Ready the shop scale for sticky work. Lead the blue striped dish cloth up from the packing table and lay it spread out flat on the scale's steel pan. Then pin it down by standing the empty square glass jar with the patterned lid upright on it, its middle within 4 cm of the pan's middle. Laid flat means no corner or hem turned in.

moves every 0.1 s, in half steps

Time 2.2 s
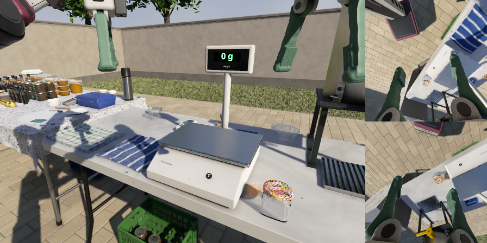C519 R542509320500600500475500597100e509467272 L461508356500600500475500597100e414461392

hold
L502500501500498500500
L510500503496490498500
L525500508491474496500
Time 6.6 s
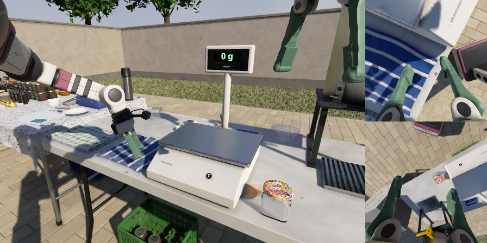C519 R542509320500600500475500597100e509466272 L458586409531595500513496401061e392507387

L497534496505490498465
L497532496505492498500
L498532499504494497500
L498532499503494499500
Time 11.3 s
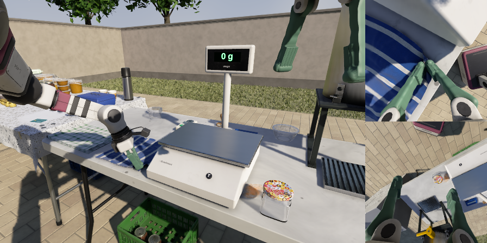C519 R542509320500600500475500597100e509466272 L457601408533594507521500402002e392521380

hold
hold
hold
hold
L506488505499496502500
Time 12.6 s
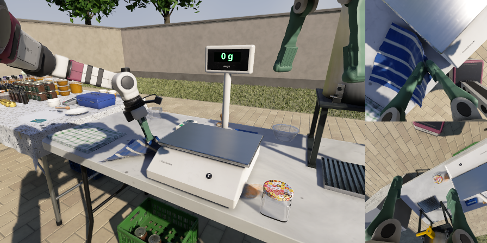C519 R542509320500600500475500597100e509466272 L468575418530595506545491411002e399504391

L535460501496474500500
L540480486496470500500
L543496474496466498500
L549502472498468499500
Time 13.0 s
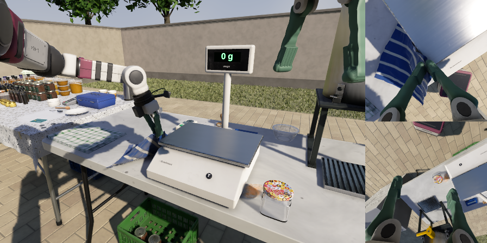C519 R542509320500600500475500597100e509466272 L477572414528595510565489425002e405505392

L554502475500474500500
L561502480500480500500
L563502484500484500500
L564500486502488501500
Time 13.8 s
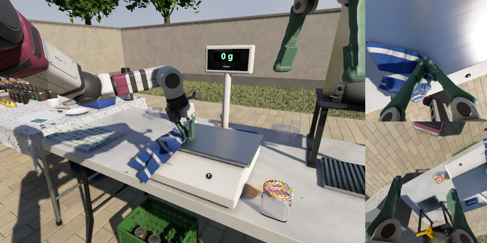C519 R542509320500600500475500597100e509466272 L505572407526595517580488441002e430523388

L565500489504494495500
L566500492503496493500
L565498494503498493500
L565498494503500493500
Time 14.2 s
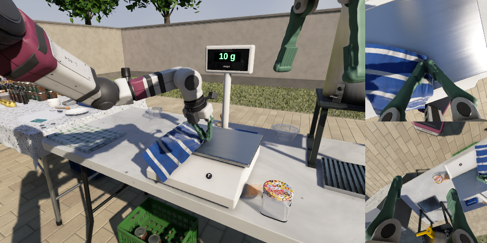C519 R542509320500600500475500597100e509466272 L519572406530593520581486443002e443527383

L566498492504500491500
L566498492504500491500
L567498494506502492500
L565496503509504491500
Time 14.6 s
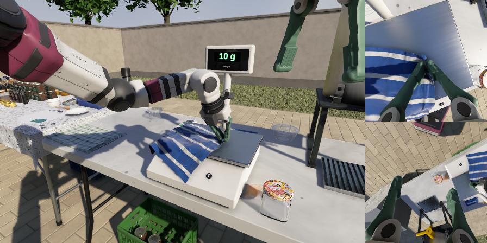C519 R542509320500600500475500597100e509466272 L534572405535591523579484441002e455527378

L563494512513506491500
L556494522517508493500
L546494533520510494500
L536492544522514495500
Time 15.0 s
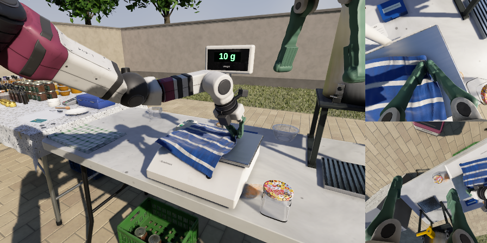C519 R542509320500600500475500597100e509466272 L545571409540586531575488435002e465523375

L532490549524516496500
L527492551526514497500
L520496545524512496500
L506506534515508496500
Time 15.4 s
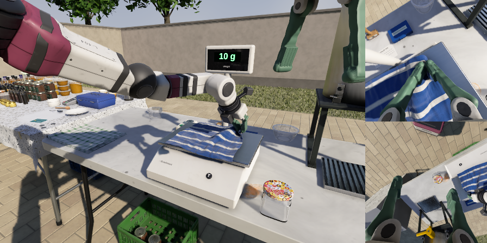C519 R542509320500600500474500597100e509466272 L552570420547578541567499426002e471517374

L493518523508504497500
L489522514
L493520505502500501500
L497512501
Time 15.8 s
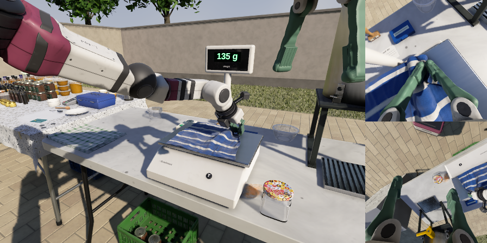C519 R542509320500600500474500597100e509466272 L550574423548577543566500425002e471517374

hold
hold
hold
L497504501499500502534
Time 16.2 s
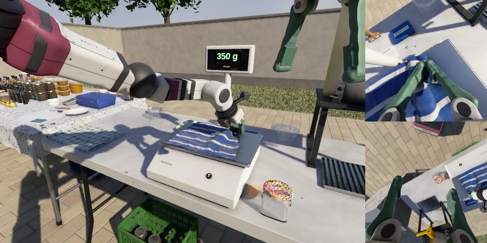C519 R542509320500600500474500597100e509466272 L550574423548577543566501425002e471517374

hold
hold
hold
hold
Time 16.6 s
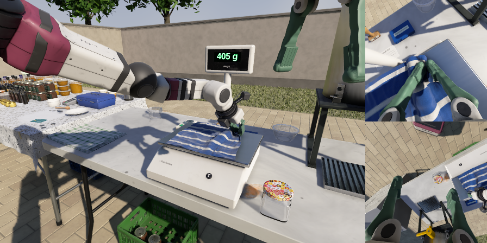C519 R542509320500600500475500597100e509466272 L550574423547577543566501425004e471517374

hold
L497506501
hold
hold
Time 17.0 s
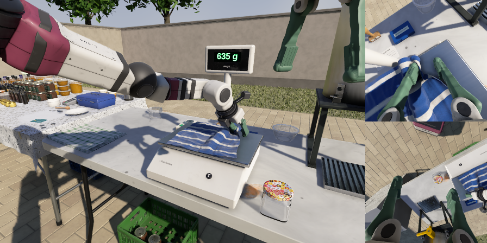C519 R542509320500600500475500597100e509466272 L550573422548577543566501425035e471517374

hold
L497506501
L496496500498500499500
L494482499
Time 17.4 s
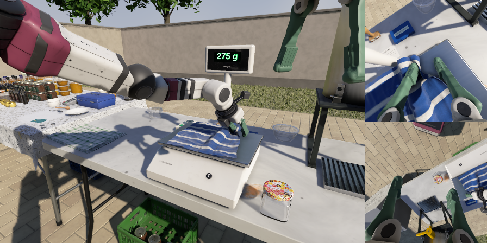C519 R542509320500600500474500597100e508466272 L550573422548577542566501425036e470518374

L491458496
L489444490
L489450490
L495466493
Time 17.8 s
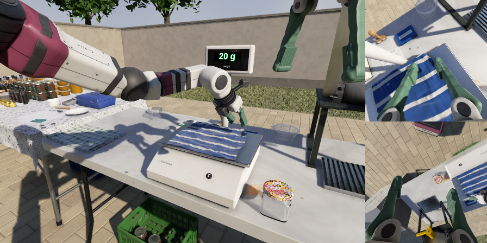C519 R542509320500600500474500597100e509466272 L548562421548577542566500425036e465520377

L498484499
hold
hold
L499500497
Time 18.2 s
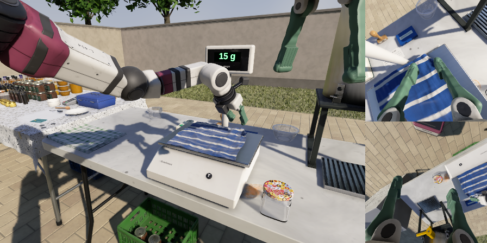C519 R542509320500600500475500597100e509466272 L548561421548577542566500425036e464519378

hold
hold
L497504501499504502490
L495512502498508504500
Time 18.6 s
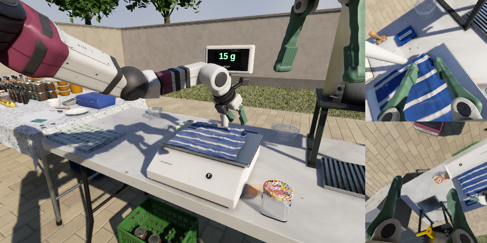C519 R542509320500600500475500597100e509466272 L547562421548578541564501424036e464519378

L489522504498514504500
L485528504496520505500
L485530504496520505500
L488528503498516504500
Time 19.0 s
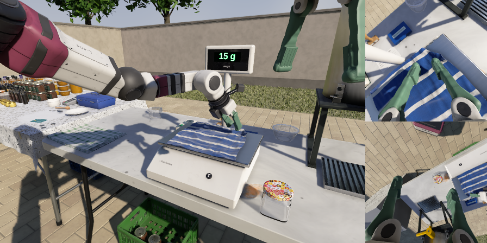C519 R542509320500600500474500597100e509466272 L544568421550580532553501416026e462520379

L493526501499512502500
L496524500
L498524499
L500520500499500502500
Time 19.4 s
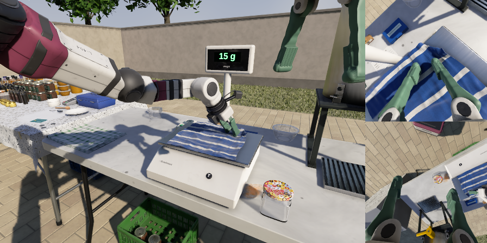C519 R542509320500600500474500597100e509466272 L544573422551581530550501413026e462521379

L500510500
hold
hold
L500508500500500500490
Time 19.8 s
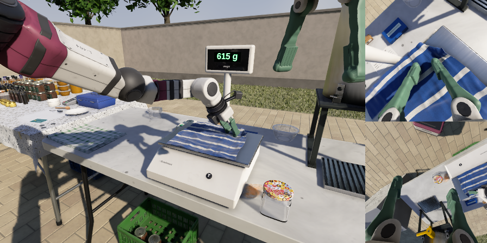C519 R542509320500600500474500597100e509466272 L544574422551581530550501413026e463520378

L500508500500500500490
L500508500499500502490
hold
hold
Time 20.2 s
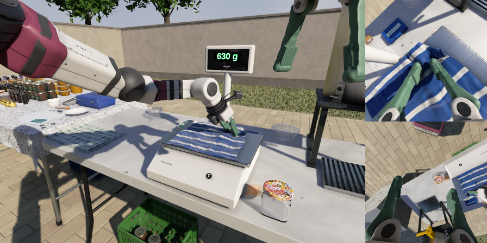C519 R542509320500600500475500597100e509466272 L544574422551581530550500413017e463520378

L500506500500500500490
L500506500500500500492
L500506500499500502492
L500506500499500502492
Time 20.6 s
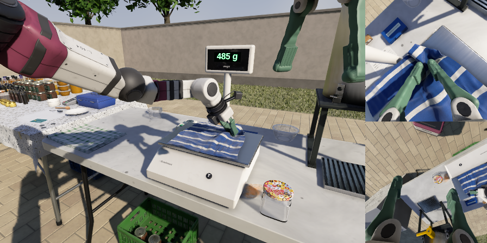C519 R542509320500600500475500597100e509466272 L544574422551581529550500413006e463520378

L500506500500500500495
hold
hold
hold
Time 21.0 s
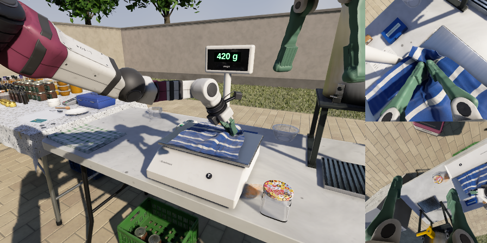C519 R542509320500600500475500597100e509466272 L544574422551581529550500413002e463520378

hold
hold
hold
hold
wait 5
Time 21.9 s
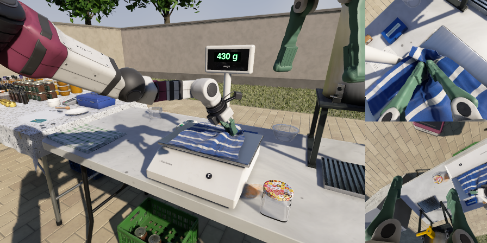C519 R542509320500600500475500597100e509466272 L544574422551581529550500413002e463520378

hold
hold
hold
hold
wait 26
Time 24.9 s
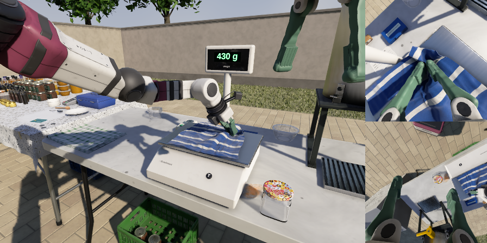C519 R542509320500600500475500597100e509466272 L544574422551581529550500413002e463520378

L503488499
L505472498
L511458496
L514452494
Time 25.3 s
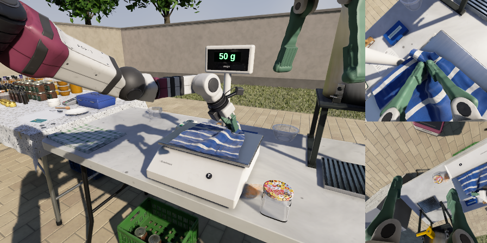C519 R542509320500600500474500597100e509466272 L545569421551581529550500413002e463519379

L519458493
L519470493
L512484494
hold
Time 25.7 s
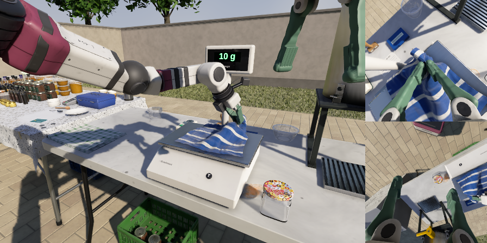C519 R542509320500600500475500597100e509466272 L548562420551581529550500413002e465516379

hold
L500498500
hold
L501502498
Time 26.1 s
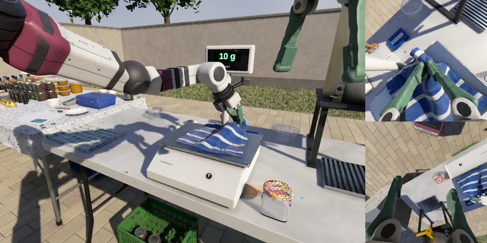C519 R542509320500600500475500597100e509466272 L548562420551581529550500413002e466516379

L497512496
L494520495
L490524497
L488524501
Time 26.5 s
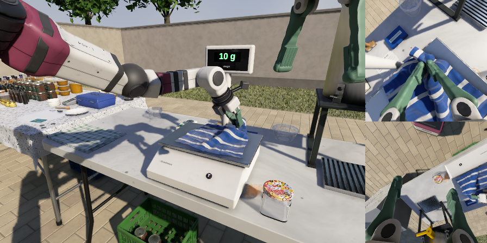C519 R542509320500600500475500597100e509466272 L547566419551581529550500413002e464518379

L487524500
L486524502
L486522502
L486522502
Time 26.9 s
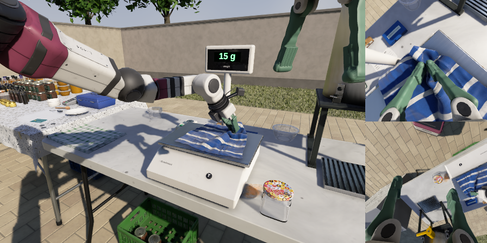C519 R542509320500600500475500597100e509466272 L544571420551581529550500413002e462521379

L490520502
L496516500
L498510499
hold
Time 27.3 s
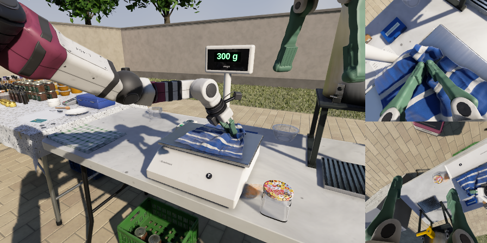C519 R542509320500600500475500597100e509466272 L543574420551581530550500413002e461522378

hold
hold
L506496501
L516488503
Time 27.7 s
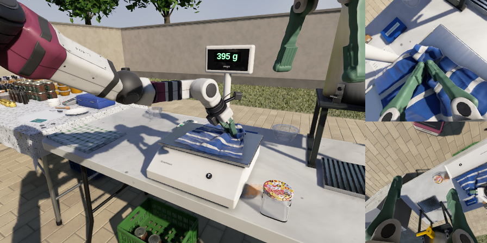C519 R542509320500600500474500597100e509466272 L543574420551581530550500413002e462522378

L531488504
L540492504
L545496499504500497500
L545498495506498492500
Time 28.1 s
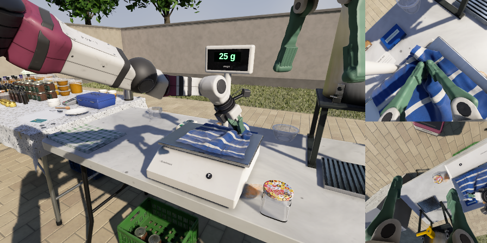C519 R542509320500600500475500597100e509466272 L552572421552580530550500413002e473513375

L543500494511498486500e550462471
L537500493515498483500e530488474
L520500496510496489500
L507500499504498495500
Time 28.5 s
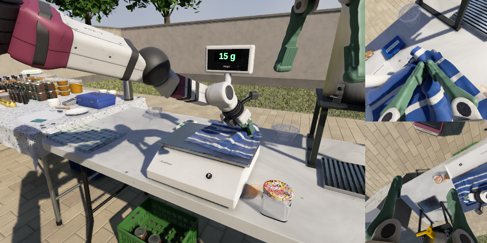C519 R542509320500600500475500597100e509466272 L559572419558573536551502414002e480508370

hold
hold
hold
hold
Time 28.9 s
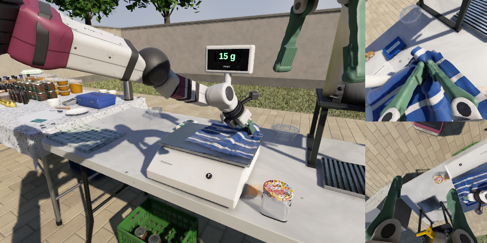C519 R542509320500600500474500597100e509466272 L559572420559571537551503414002e480509370

L497504496496498498500e484522506
L491506496496496500500e468540511
L487510496
L488510497498498499534
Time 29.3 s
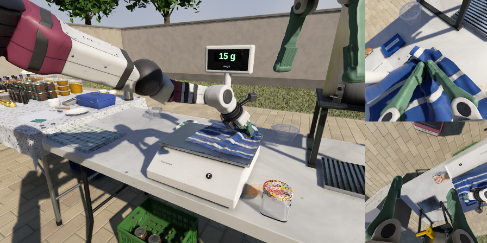C519 R542509320500600500474500597100e509466272 L558574419558572537553501415002e475515372

L493506497
hold
hold
hold
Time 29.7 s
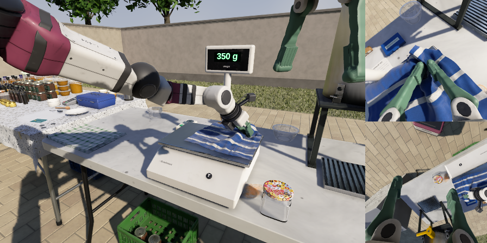C519 R542509320500600500474500597100e509466272 L557574418559572537553500415009e473517372

hold
hold
hold
hold
